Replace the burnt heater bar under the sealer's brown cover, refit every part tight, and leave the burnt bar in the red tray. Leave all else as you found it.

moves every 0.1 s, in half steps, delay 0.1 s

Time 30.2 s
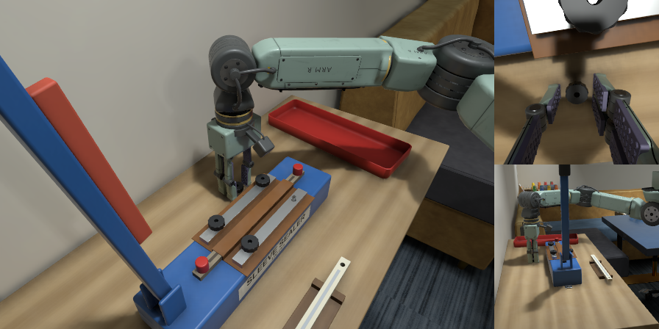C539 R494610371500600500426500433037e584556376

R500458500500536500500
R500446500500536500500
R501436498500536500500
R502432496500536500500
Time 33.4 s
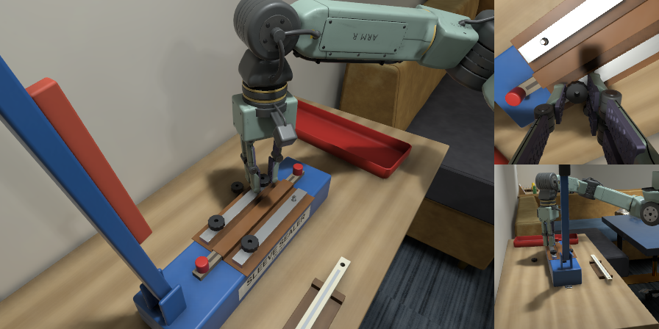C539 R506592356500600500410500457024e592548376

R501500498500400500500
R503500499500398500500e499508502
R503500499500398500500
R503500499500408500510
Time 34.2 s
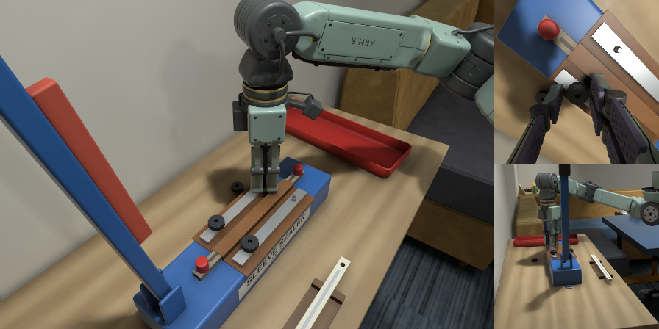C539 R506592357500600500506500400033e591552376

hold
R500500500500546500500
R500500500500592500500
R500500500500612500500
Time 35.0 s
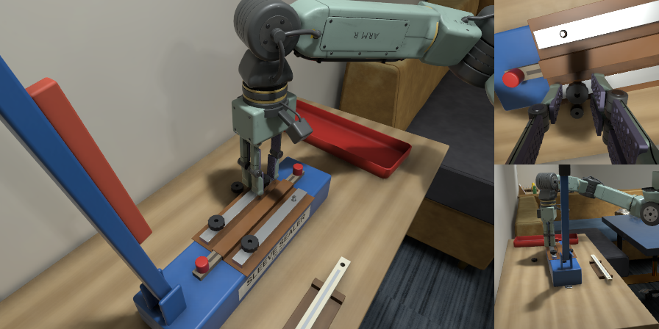C539 R506592356500600500417500445033e593546375

R500500500498614499500
R500500500499612502500
R500500500500612500500e503492497
R501498498500614500500
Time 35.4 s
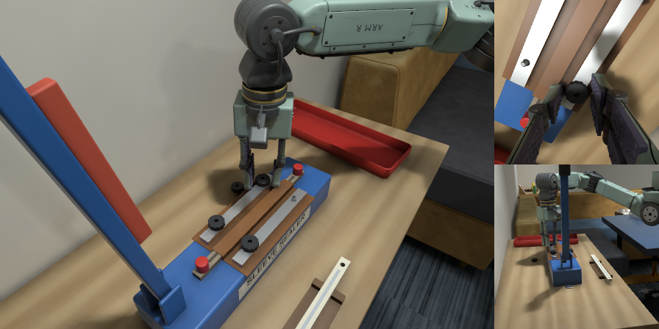C539 R506592357500600500403500525033e594539373

R500500500500612500500e499502502
R500500500500612500500e501506503
R500502500499610502500e500502500
R500500500500610500500e499504502
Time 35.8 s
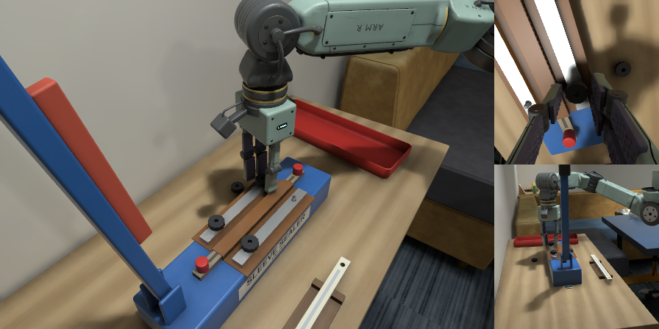C539 R506593356500600500453500588033e594539373

R500498500500614500500
R500500500500614500500e499506502
R500500500500614500500
R500500500498612499500e499506502
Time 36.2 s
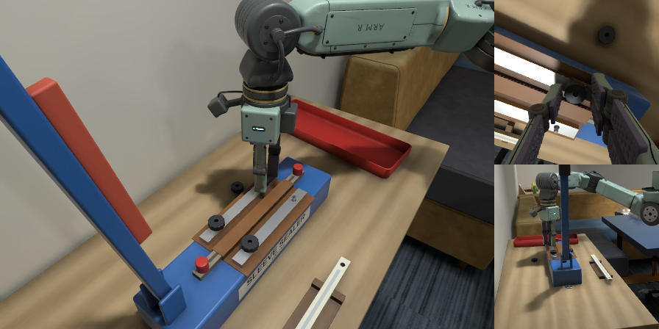C539 R506592356500600500533500594033e594539373

R500498500500614500500e499504502
R500502500500612500500
R500502500500612500500e500500500
R500498500500612500500e499504502
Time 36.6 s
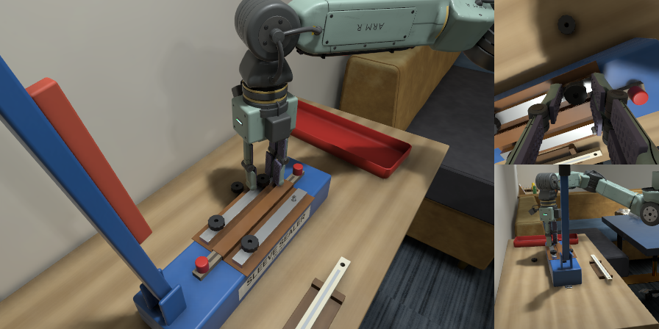C539 R506592356500600500592500539033e594538373

R500500500500612500500e499504502
R500500500500614500500e500498500
R500500500500612500500
R500500500500612500500
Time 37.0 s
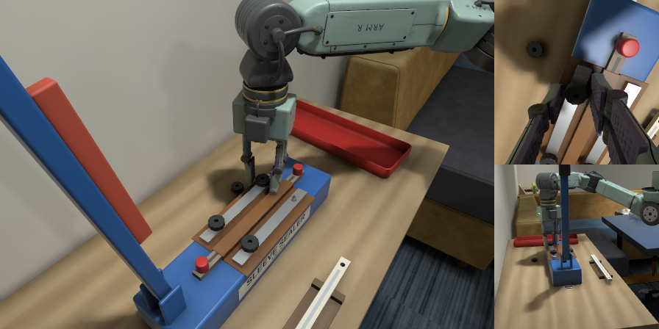C539 R506592356500600500591500458033e594539373

R500500500500604500483e503472488
R500500500500572500500
R499500502498532499500
hold
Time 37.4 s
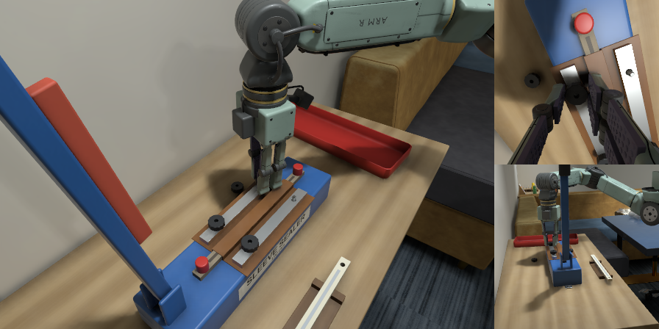C539 R506592356500600500550500413025e595533371

hold
R500498500500454500500
R500498500500406500500
R500498500500388500500
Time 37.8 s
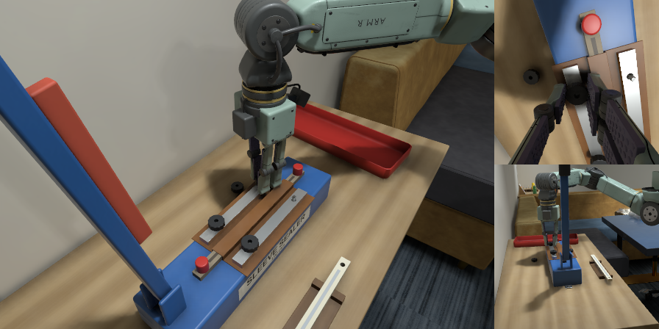C539 R506592356501600500567499426024e595534371

R500498500499388502500
R500498500499386502500
R501498498500388500500
R503498499502388501500e495536511
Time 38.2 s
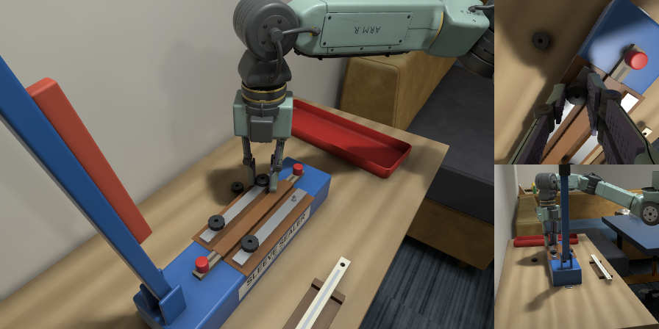C539 R505592356501600500600499499024e594541374

R503498499499384502500
R502498501499388502500
R502498501500388500500
R502498501500386500500e503496499
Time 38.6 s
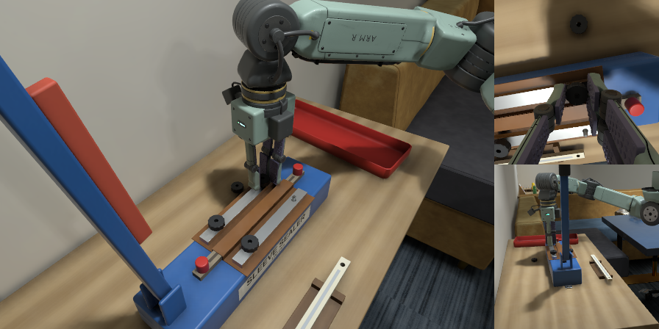C539 R505592356500600500568500573024e592548376

R502498501500386500500
R502498501500386500500e502502501
R504498502500386500500e505490498
R504498502500386500500
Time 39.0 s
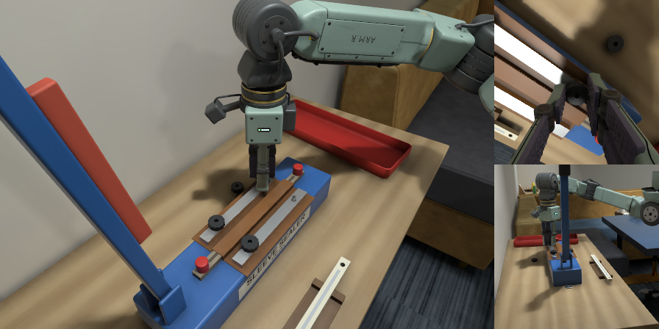C539 R505592356500600500491500600024e592549376

R503498503500386500500e499508502
R501498503500388500500e503494499
R501498503500386500500
R501498503500386500500e502504501
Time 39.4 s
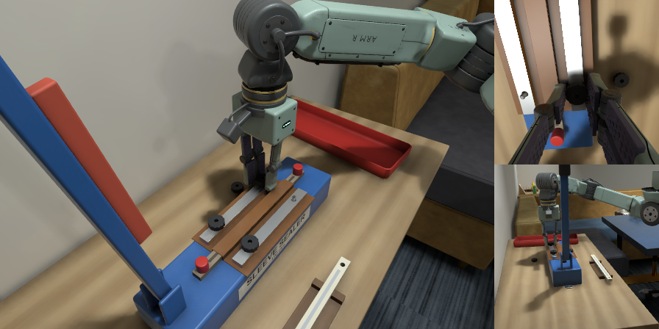C539 R506592356500600500420500561024e592548376

R501498503500386500500e505490498
R501498503500388500500
R501498503500386500500e497504501
R501498503500388500500e501492498
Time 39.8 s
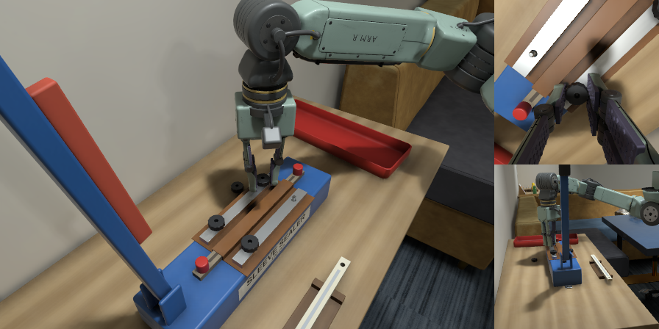C539 R506592356500600500402500481024e592549376

R501498503500386500500
R499498502500386500500e502502501
R499498502500386500500e503490497
R499498502499390502500
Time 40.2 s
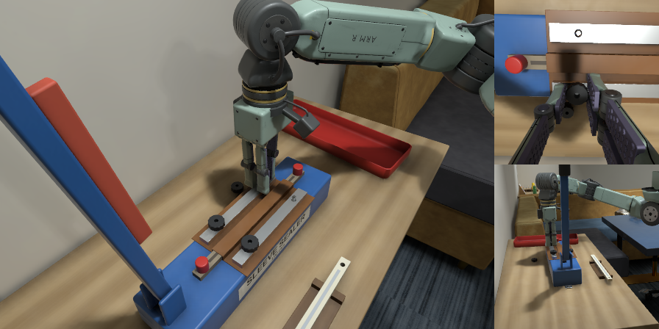C539 R506592356501600500449500414024e592549376

R499498502499396502510
R500498500499434502509
R500498500500476500500
hold
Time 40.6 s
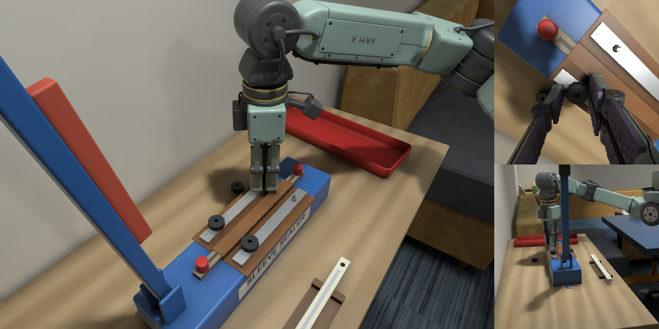C539 R506592356500600500506500400032e592551376

hold
hold
R500500500500546500500
R500500500500592500500
R500500500500612500500
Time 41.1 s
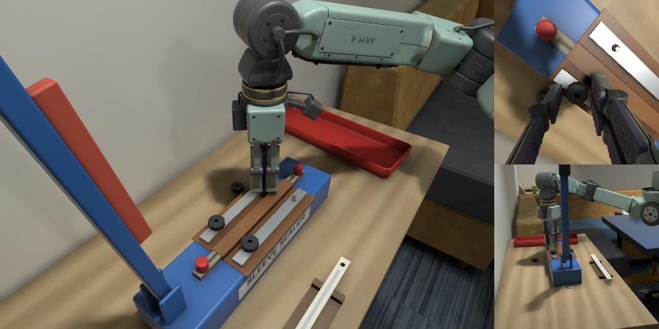C539 R506592356500600500495500400033e592550376

R500500500500610500500e510466492
R500500500500614500500
R500500500500614500500
R500500500500614500500
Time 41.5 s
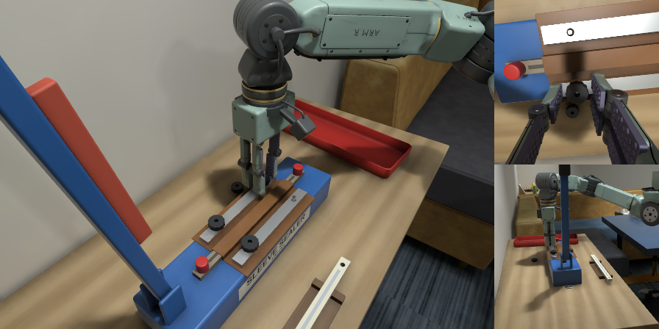C539 R506592356500600500423500436033e593543374

R500500500500614500500
R500500500500612500500e503496499
R500500500499612502500
R500502500499614502500e500510504
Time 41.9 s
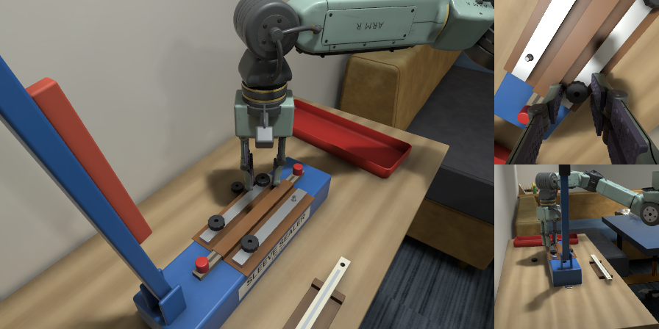C539 R506592356500600500401500514033e594538373

R500498500500612500500
R500500500498612499500e499504502
R500500500500612500500e499506502
R500502500500612500500e500500500
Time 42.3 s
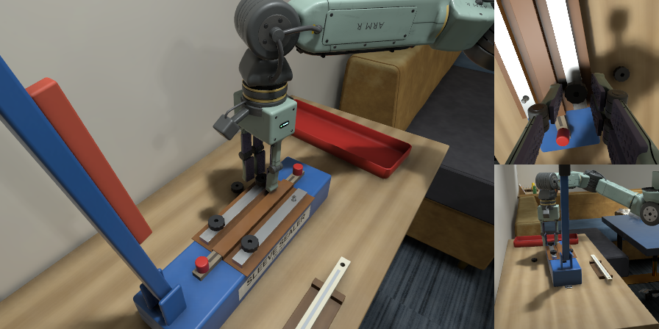C539 R506592356500600500444500583033e594538373

R500500500500612500500e499504502
R500500500500614500500
R500500500500614500500e501496498
R500500500500612500500e500502500
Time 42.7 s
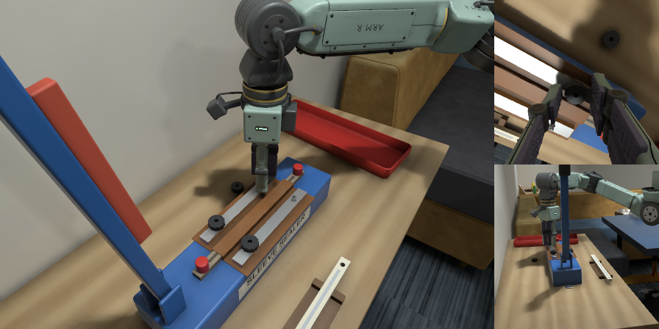C539 R506592356500600500523500597033e594539373

R500500500500612500500e500500500
R500500500500612500500e499504502
R500500500500612500500
R500500500498612499500e499504502
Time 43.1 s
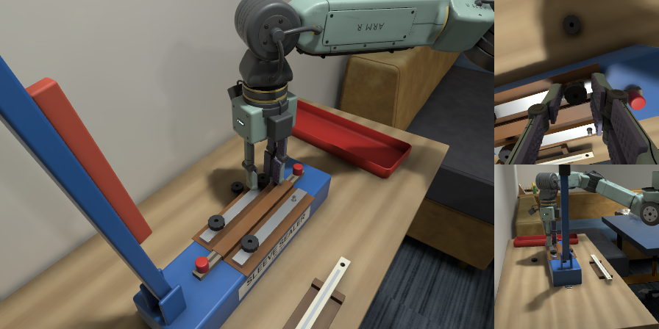C539 R506592356500600500588500548033e594539373

R500500500500612500500e499504502
R500502500500612500500e499506502
R500500500500614500500e500502500
R500500500500612500500
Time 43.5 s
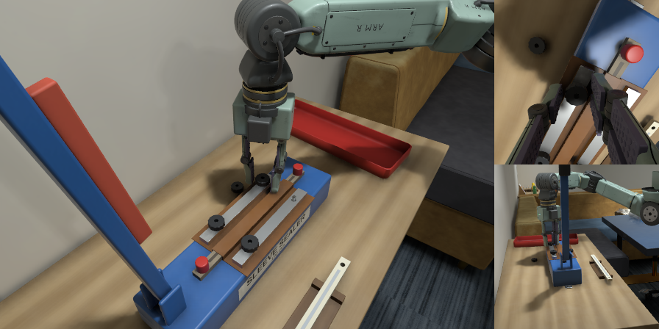C539 R506592356500600500595500468033e594539373

R500500500500606500483
R500498500500572500500
R500500500500530500500
R500502500500508500500
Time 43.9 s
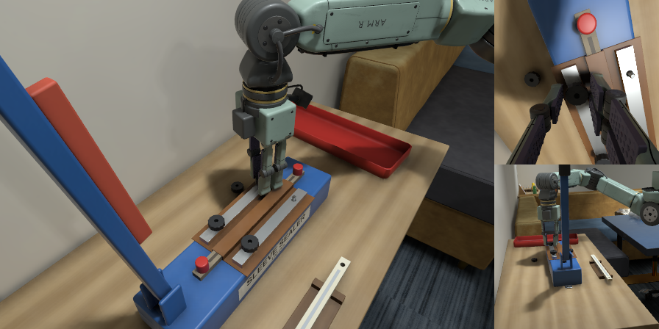C539 R506592356500600500551500414028e595535371

hold
hold
R500502500500500500491
hold
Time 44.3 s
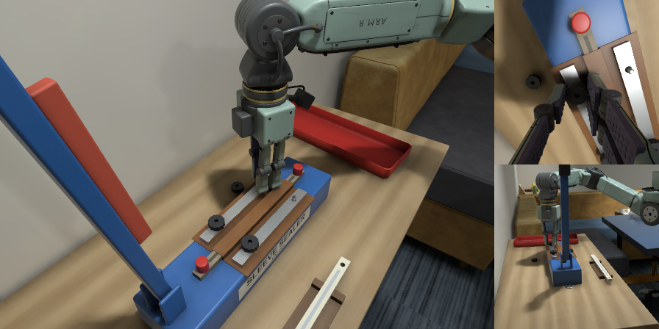C539 R506592356500600500548500412024e595534371

hold
R500502500500452500500
R500502500500406500500e495538515
R500502500500388500500
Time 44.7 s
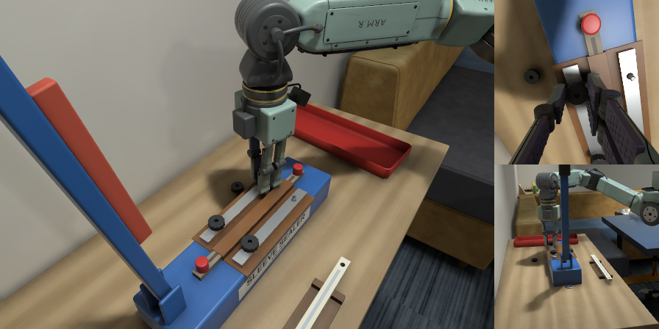C539 R506592356500600500566500425024e595535372

R500502500500386500500
R500502500500386500500
R500502500500386500500
R502502501500386500500
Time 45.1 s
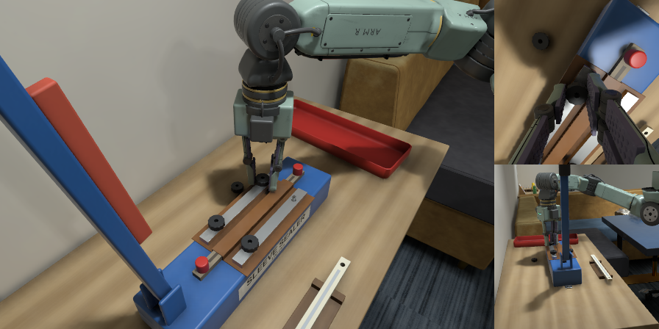C539 R505592356500600500600500498024e593543374

R502502501500384500500
R502500501500384500500e498514504
R502500501500384500500e502504501
R502500501500386500500
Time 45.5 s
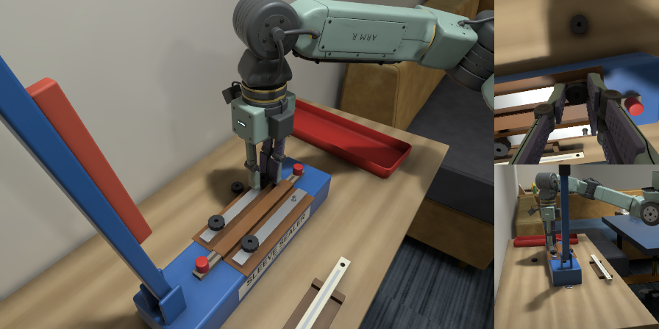C539 R505592356500600500568500573024e592548375

R502500501500384500500e502502501
R502500501500384500500e504494500
R502500501500388500500
R502500501500386500500e502502501
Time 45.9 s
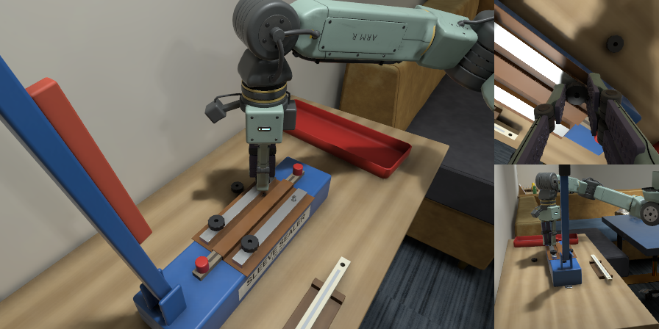C539 R505592356500600500490500600024e592548375

R501500503500386500500e503496499
R501500503500388500500
R501500503500386500500e502500501
R501500503500384500500e503494499
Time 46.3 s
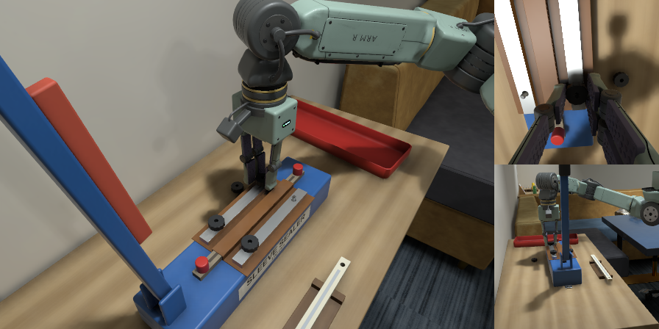C539 R506592356500600500420500560024e592549376

R501500503500386500500
R501500503500388500500e500502500
R501500503500384500500e505490498
R501500503500384500500
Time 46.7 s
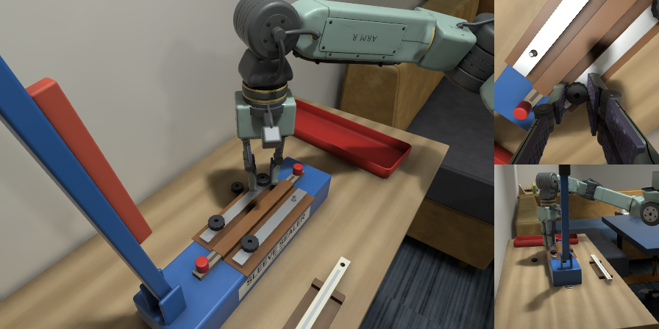C539 R506592356500600500402500481024e592549376

R501500503500384500500e502502501
R499500502500384500500e503496499
R499500502500386500500
R499500502500388500500
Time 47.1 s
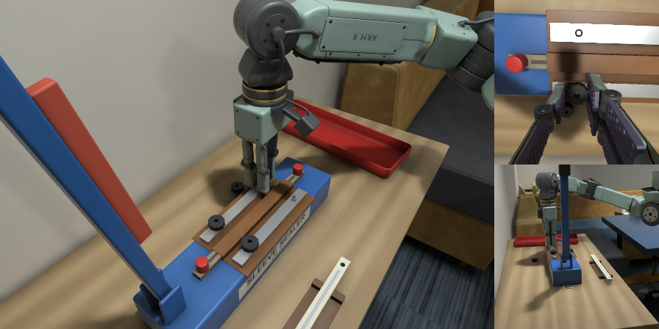C539 R506592356500600500449500414024e592548376

R499500502500392500510
R500500500500432500509
hold
hold
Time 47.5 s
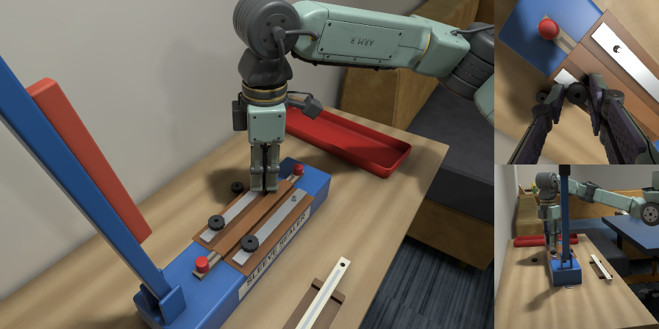C539 R506592356500600500508500400032e591552376

R500500500
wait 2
R500500500500546500500
R500500500500592500500
R500500500500610500500
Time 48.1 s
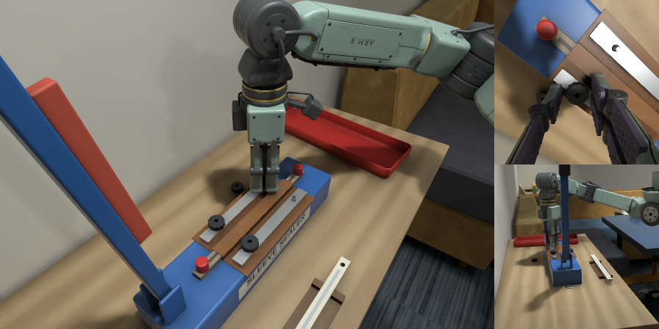C539 R506592356500600500495500400033e591551376

R500500500500612500500
R500500500500612500500
R500500500500614500500e510464492
R500500500500612500500
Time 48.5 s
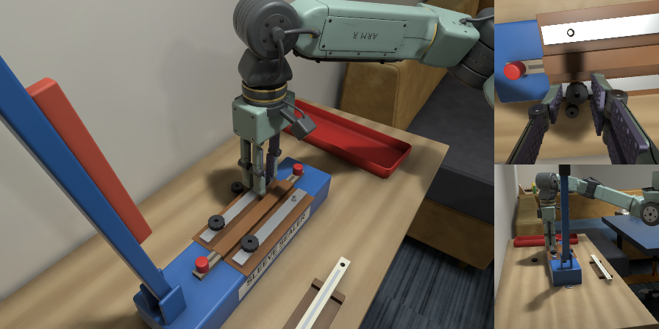C539 R506592356500600500424500435033e593546375

R500498500500614500500
R500500500499612502500
R500500500499612502500e505494498
R500500500500610500500
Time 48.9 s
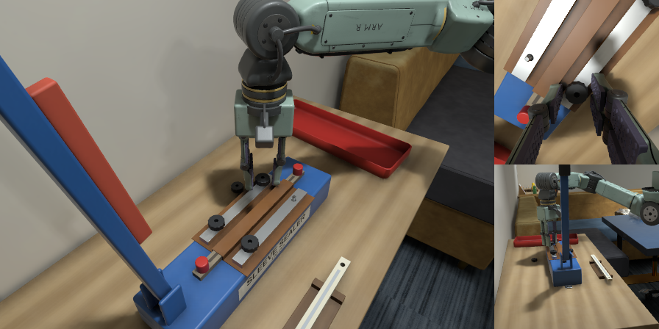C539 R506592356500600500401500514033e594538373

R500500500500610500500e498500499
R500498500500612500500e499506502
R500500500498614499500e500502500
R500500500500610500500e499504502
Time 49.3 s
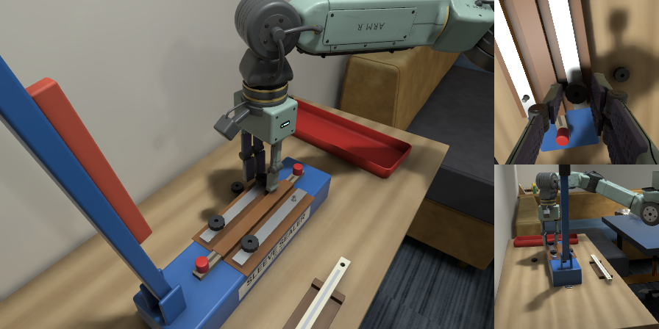C539 R506592356500600500443500582033e594539373

R500500500500612500500
R500500500500612500500e499506502
R500500500500612500500
R500502500500614500500e501494498
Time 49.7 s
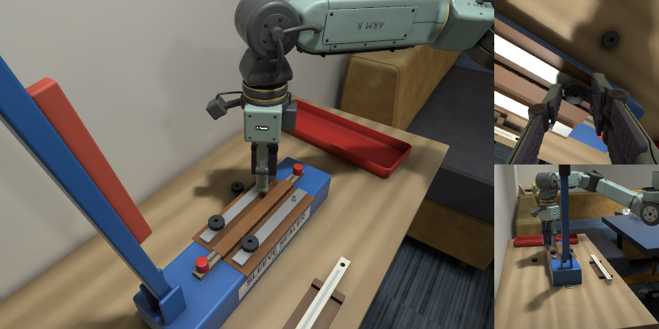C539 R506592356500600500521500598033e594539373

R500500500500610500500e499502502
R500500500500610500500
R500500500500612500500e499506502
R500498500500614500500
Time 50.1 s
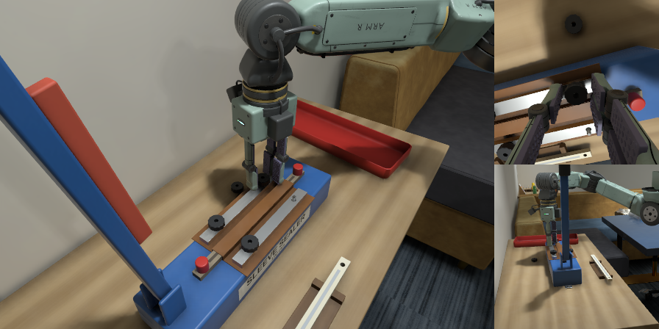C539 R506592356500600500586500551033e594538373

R500502500498614499500e499506502
R500500500500612500500e499506502
R500500500500614500500
R500498500500614500500
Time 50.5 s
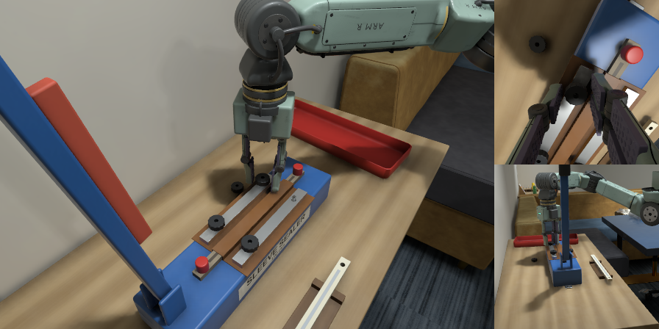C539 R506592356500600500596500470033e594539373

R500498500500604500483e503480493
R500500500500568500500
R500502500500532500500
hold
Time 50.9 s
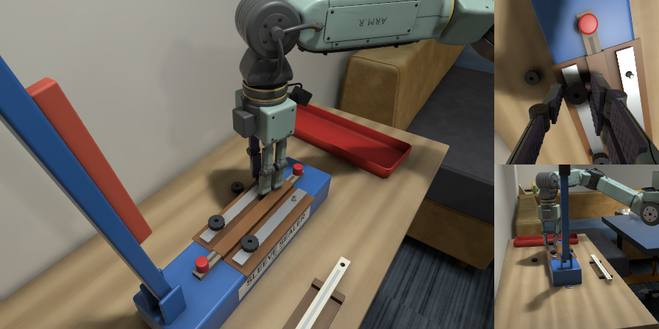C539 R506592356500600500554500416029e595535371

hold
hold
hold
R500500500500454500500
